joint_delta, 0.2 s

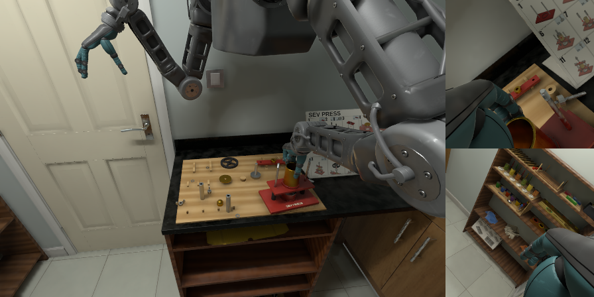R joints 10 11 -9 144 7 -115 16, 412 -205 1342, 0 0 -100, 100 0 0, 96, tips 15 -12 123, 21 106 124, 4 106 125, -13 107 122. L joints -3 55 -111 123 -20 -34 -1, -146 105 1013, 0 0 -100, 34 94 0, 48, tips 15 -14 125, 24 -77 126, 6 -77 126, -10 -43 55. Torso joints 684. Base. Camera 295 580 1465, -29 -81 -51, -94 35 -2

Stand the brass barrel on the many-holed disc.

L501502501497498511501486t500499500i500500500m500500500r500500500 B500500500
